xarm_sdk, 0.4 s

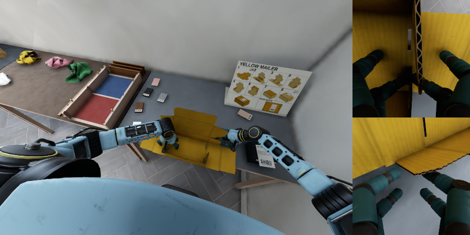R 491 -148 843, 13 52 -84, 20 82 54, 29, tips 18 -22 131, 19 23 131, -19 22 131, -19 -22 131. L 384 141 821, 5 0 -100, -5 100 0, 81, tips 18 49 131, 19 -48 131, -19 -8 125, -19 6 124. Base. Camera 120 19 1548, 52 15 -84, 28 -96 0
right.set_servo_cartesian([490.8, -148.2, 843.4, 147.4, 0.0, 166.1])
right.set_gripper_position(218)
right.move_thumb(18.4, -22.1, 131.1)
right.move_index(18.6, 22.7, 131.3)
right.move_middle(-18.6, 22.1, 131.2)
right.move_ring(-18.6, -22.1, 131.2)
left.set_servo_cartesian([384.0, 140.7, 821.1, -179.8, 2.6, -177.4])
left.set_gripper_position(615)
left.move_thumb(18.4, 48.8, 131.0)
left.move_index(18.6, -48.3, 131.2)
left.move_middle(-18.6, -7.8, 125.3)
left.move_ring(-18.6, 6.2, 124.4)
base.move(0.0, 0.0, 0.0)

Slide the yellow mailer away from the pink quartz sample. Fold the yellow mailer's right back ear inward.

right.set_servo_cartesian([479.6, -146.4, 843.1, 146.3, -0.1, 166.6])
right.set_gripper_position(221)
right.move_thumb(18.4, -22.3, 131.1)
right.move_index(18.6, 22.9, 130.7)
right.move_middle(-18.6, 22.7, 130.6)
right.move_ring(-18.6, -22.8, 130.6)
left.set_servo_cartesian([383.7, 141.1, 812.7, -180.1, 3.6, -179.1])
left.set_gripper_position(616)
left.move_thumb(18.4, 49.0, 131.0)
left.move_index(18.6, -48.4, 131.2)
left.move_middle(-18.6, 4.0, 120.2)
left.move_ring(-18.6, -4.2, 119.1)
base.move(0.2, 0.1, 0.0)
